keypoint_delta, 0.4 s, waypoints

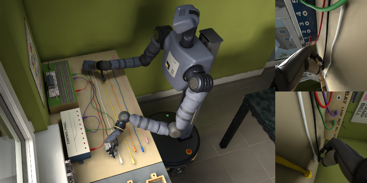R -312 1401 1441, -29 57 77, -95 -5 -32, 0, tips 14 35 124, 16 56 126, 7 44 69, -10 40 61, -20 39 55. L -72 1401 725, 23 57 -79, 95 5 32, 0, tips 14 -37 124, 16 -57 126, 6 -44 70, -10 -41 61, -21 -40 56. Base. Camera 1413, 4 76 65, 100 -5 0

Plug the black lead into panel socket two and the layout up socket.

R512457481485501495486501492t501507498i501492497m500500496r500501496l500501497 L498450513486506498485507502t502493498i502509497m500500495r500500497l500500497 B500500500
